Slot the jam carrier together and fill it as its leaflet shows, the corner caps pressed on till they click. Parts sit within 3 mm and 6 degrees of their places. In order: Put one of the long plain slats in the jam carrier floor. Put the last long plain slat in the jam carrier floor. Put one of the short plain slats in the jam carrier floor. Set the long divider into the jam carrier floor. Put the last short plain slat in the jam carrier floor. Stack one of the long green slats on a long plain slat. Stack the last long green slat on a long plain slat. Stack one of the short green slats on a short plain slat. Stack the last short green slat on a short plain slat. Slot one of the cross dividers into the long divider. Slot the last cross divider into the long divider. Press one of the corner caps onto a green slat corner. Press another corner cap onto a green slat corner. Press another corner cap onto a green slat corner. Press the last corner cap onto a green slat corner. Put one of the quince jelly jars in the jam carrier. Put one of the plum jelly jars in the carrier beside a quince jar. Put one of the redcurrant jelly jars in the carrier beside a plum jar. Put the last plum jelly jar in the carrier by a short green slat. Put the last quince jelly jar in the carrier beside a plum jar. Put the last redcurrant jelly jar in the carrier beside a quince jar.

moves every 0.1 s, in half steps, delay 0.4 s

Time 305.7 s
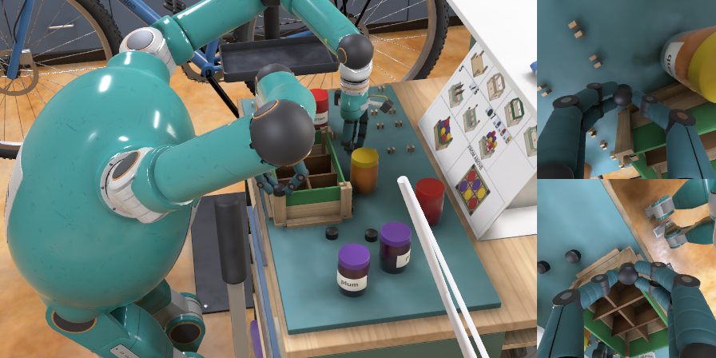C538 R501738549501600500408501539019t500482645i512518646m488518646e503658477 L541747598501600499463500407015t500514645i512482646m488482647e498681660

R582480478500446500500e505522478 L466512510t500476487i500520491m500523490
R605512469500432502500e519542476 L488518502t500477488i500520492m500522491
R618540463500424502500e530556484 Lt500481491i500516494m500518493
R618560465500422500500e532556490
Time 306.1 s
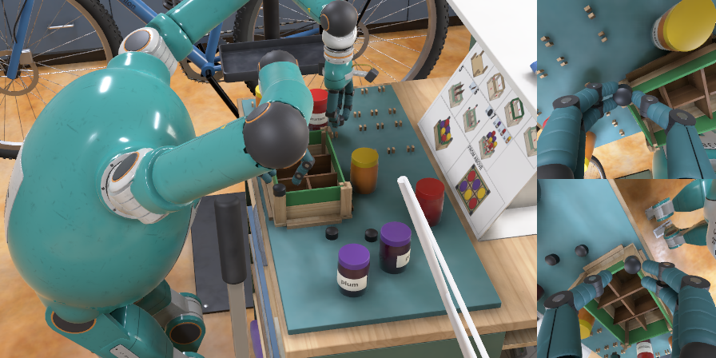C538 R504728548502600500405502530042t500470645i512530646m488529646e500657473 L529732602501600500462500407015t500514645i512482646m488482647e490673666

R611578468500424498500t500499500e533556498
R592576474498436498500
R563554482498456498500
R536530491500474498500
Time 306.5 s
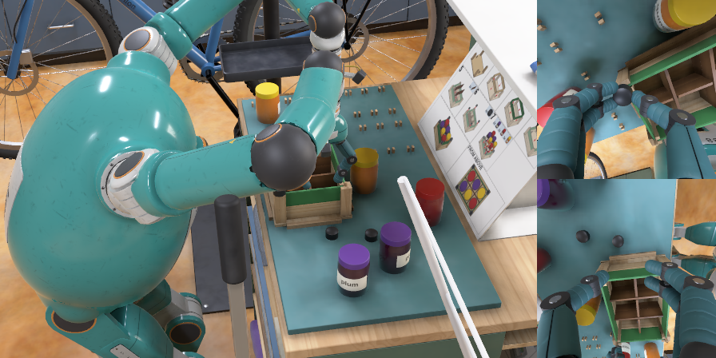C538 R527732541499600501402500480044t500469645i512531646m488531646e506668470 L526734603500600500462500408015t500514645i512482646m488482647e490673667

L498500500
R502502500500498498500
hold
hold
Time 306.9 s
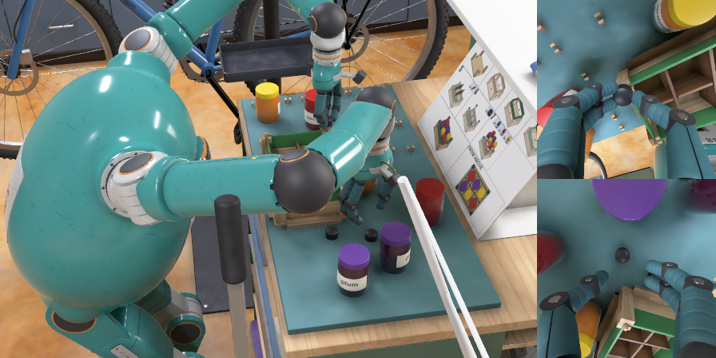C538 R544745536499600500417499444045t500468645i512531646m488531646e510676471 L526734603500600500462500408015t500514645i512482646m488482647e490673667

L500504500
L500510498500500498500
L500512498
L500512500
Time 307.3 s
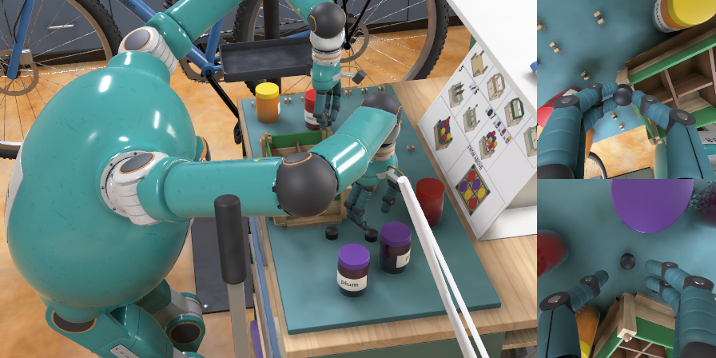C538 R546746535500600500420500440045t500468645i512531646m488531646e510676471 L526734602500600500462500408015t500514645i512482646m488482647e490673667

L500510500
L500510500
L500510500
L500510500
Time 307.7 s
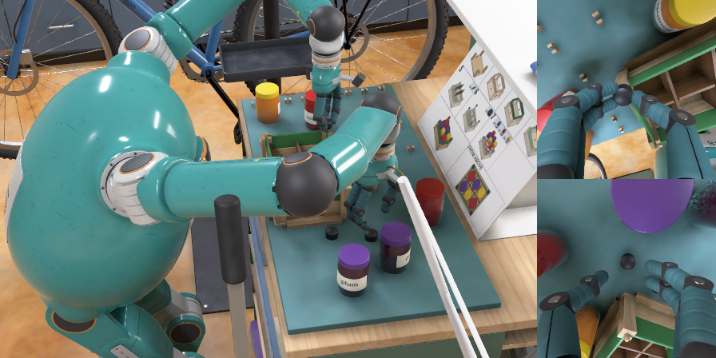C538 R546746535500600500420500440045t500468645i512531646m488531646e510676471 L526737602501600500462501408015t500514645i512482646m488482647e490674667

L500512500t500479489i500518492m500520492
L500514500t500476488i500521491m500522491
L500514500t500473486i500522490m500524490
L500516500
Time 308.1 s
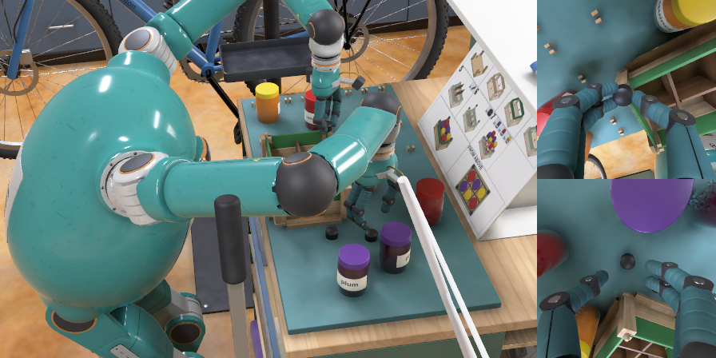C538 R546746535500600500420500440045t500468645i512531646m488531646e510676471 L526738602501600500462501408015t500514645i512482646m488482646e490674667

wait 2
R502516500t500503500i500497500m500496500 L500508500
R502534502t500504500i500496500 L500500500
R502542502m500496500 L500498500
R500540500t500504500i500496500m500496500 L500496500
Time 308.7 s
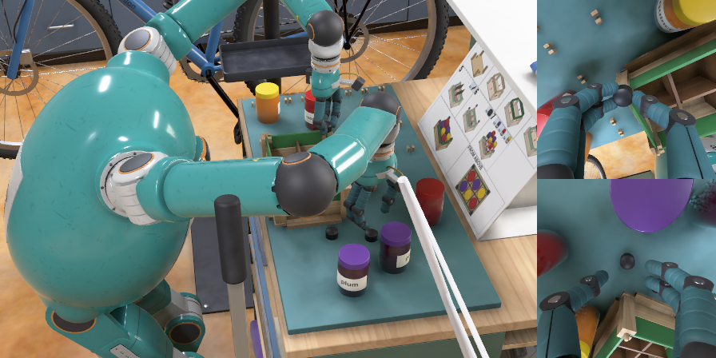C538 R545746535500600500420500440045t500468645i512531646m488531646e510676471 L526738602502600501462501408014t500514645i512482645m488482646e490675667

R498532500t500504500i500496500m500496500 Lt500475487i500520492m500522491
R500524500t500504501i500496501m500496501 Lt500481491i500515494m500517493
R500512500t500504501i500496501m500496501 Lt500478489i500517493m500519492
Rt500504500i500496500m500496500 Lt500475487i500520492m500522491
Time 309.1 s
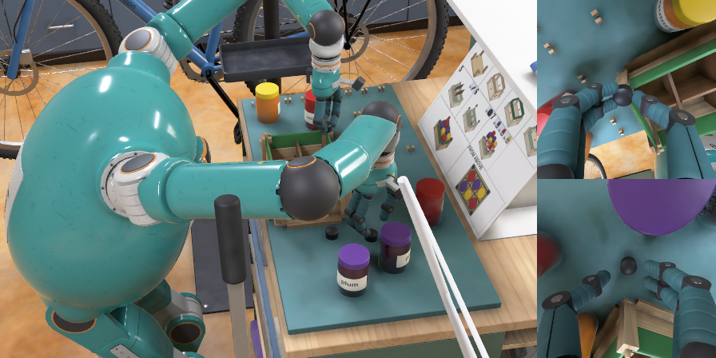C538 R546753536500600500420500440038t500472645i512528646m488527646e512680471 L526738602501600501462501408014t500514645i512483645m488482646e490675667

Rt500505500i500494500m500494500 Lt500473485i500522491m500524490
Rt500505500i500494500m500494500
Rt500505500i500495500m500495500
Rt500505500i500494500m500494500
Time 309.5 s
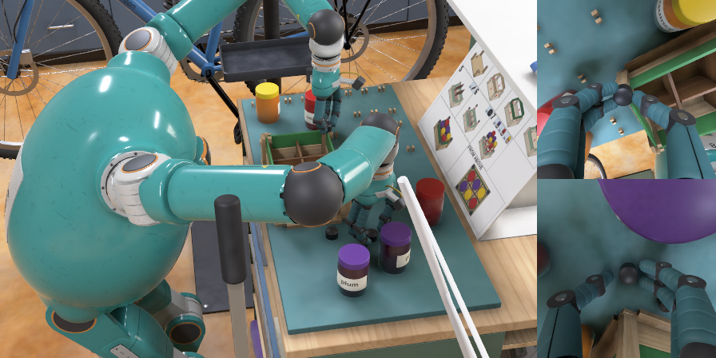C538 R546757536500600500420500440029t500476646i512523647m488523647e513681471 L526738602501600501462501408015t500514645i512482646m488482646e490675667

Rt500501499i500498499m500498499 Lt500480491i500516494m500517494
Rt500512495i500490496m500490496 L500500500t500494498i500505499m500505499
R500498500500498500500t500522489i500482492m500482492 L500502500t500501500i500499500m500499500
R497482504500490500500t500529485i500478490m500478490 Lt500502500i500498500m500498500
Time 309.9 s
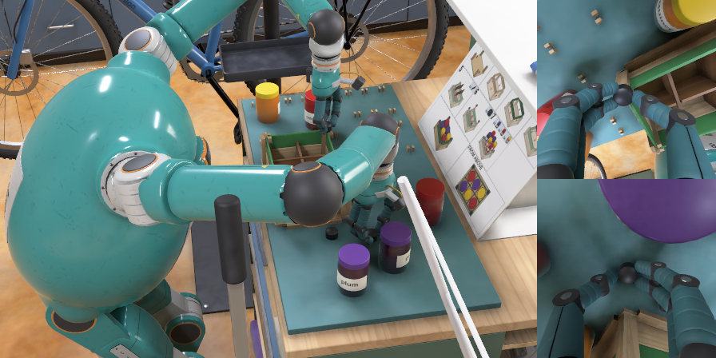C538 R546757536500600500420500440019t500481646i512518647m488517647e513681471 L526738602501600500462501408014t500514645i512483646m488483646e490675667

R495460509500476500500 L500496500t500503500i500497500m500497500
R490428515500458500500e491466509 L500484502t500505500i500496500m500496500
R485406522500440500500t500526486m500478490 L501464508t500516500i500486500m500487500
R480404530500430500500 L509440525t500522499i500479500m500480499
R477418533500424500500 L518426549t500526499i500475500m500476499
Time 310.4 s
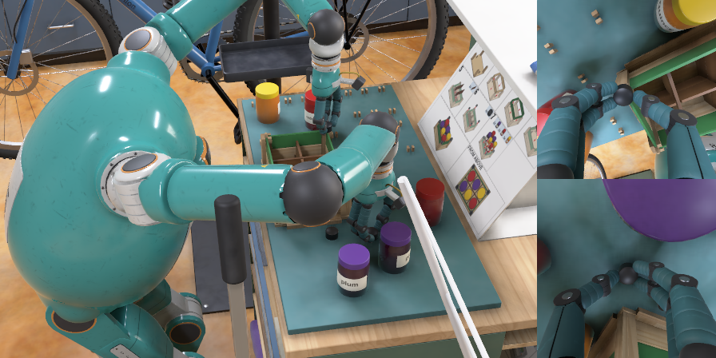C538 R545754536500600500424500436015t500484644i512516646m488515646e512680471 L526738602501600500462501408019t500517646i512480646m488480647e490675667

R477448533500422500500 L528440580t500518500i500484500m500484500e463486534
R477476535500420502500 L533464601t500510500m500491500
R475492535498420502500 L534486607
R477498533500422500500e509500521 L532502597500500500500
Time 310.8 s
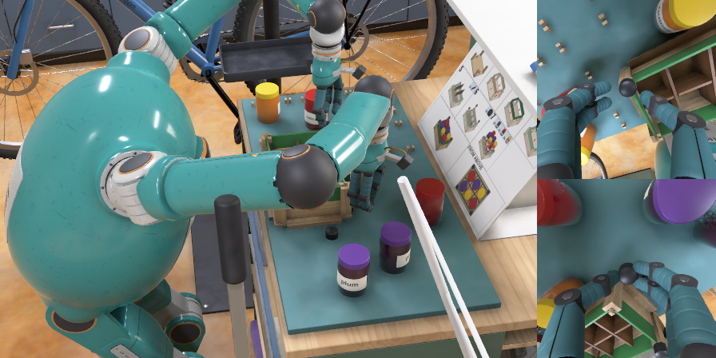C538 R542735542501600500461501408015t500484644i512516646m488516646e511673474 L527728606501600500462501408050t500534646i512466647m488466647e486671670

R480504528502426500500 L523514572
R483510522500436500500 L515518542
R488518517500454500500 L508512517
R493520509500474500500 L501504504500498500500
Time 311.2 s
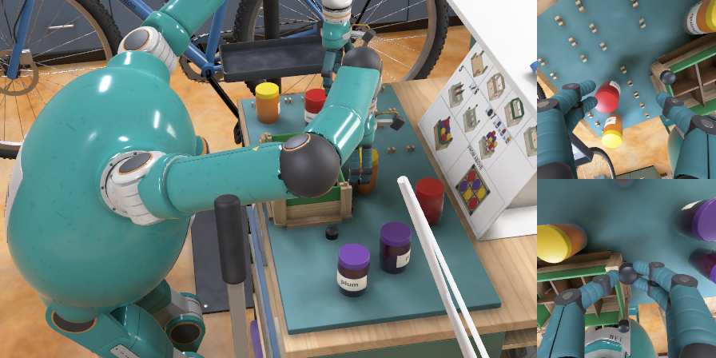C538 R536730549500600500519500402014t500484644i512516646m488516646e513673479 L534721627501600500462500408076t500547645i512454646m488454647e479673679

R497512504500488500500 L500500500
R500504502 L500500500500500500500
hold
hold
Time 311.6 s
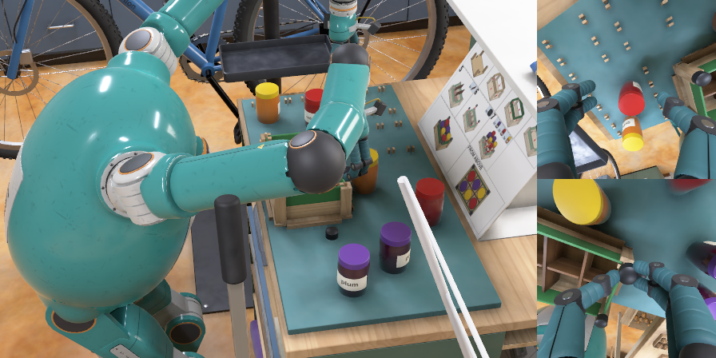C538 R533733554500600500558500418014t500484644i512516646m488516646e515675481 L537724636501600500462500408076t500547645i512454646m488454647e478675681

R500506498
R498512498
R498512498
R500512500
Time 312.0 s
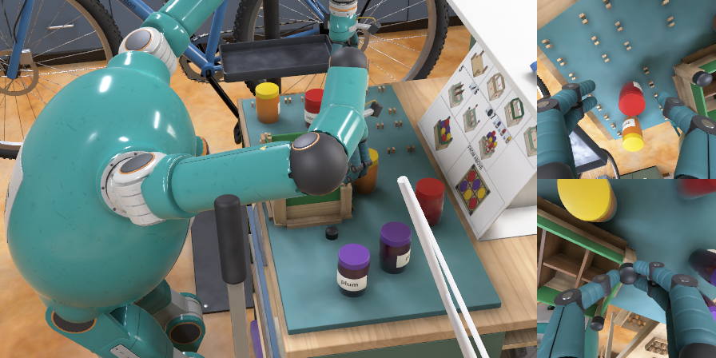C538 R533734554500600500560500420014t500484644i512516646m488516646e515675482 L537724636501600500462500407076t500547645i512454646m488454647e478675681

R500512500
R500512500
R500510500
R500510500
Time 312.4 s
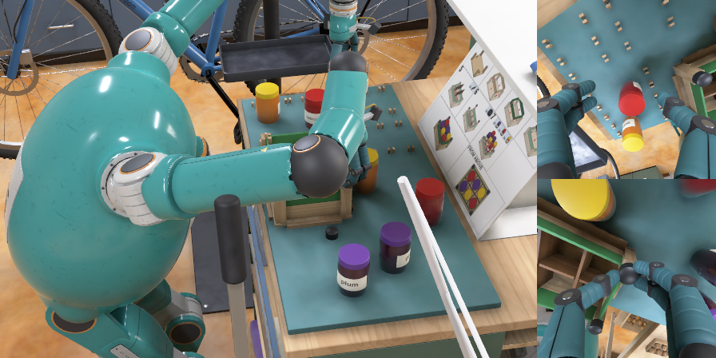C538 R533736554500600500560500420014t500484644i512516646m488516646e515676481 L537724636501600500462500407076t500547645i512454646m488454647e478675681

R500510500
R500512500
R500514500
R500514500
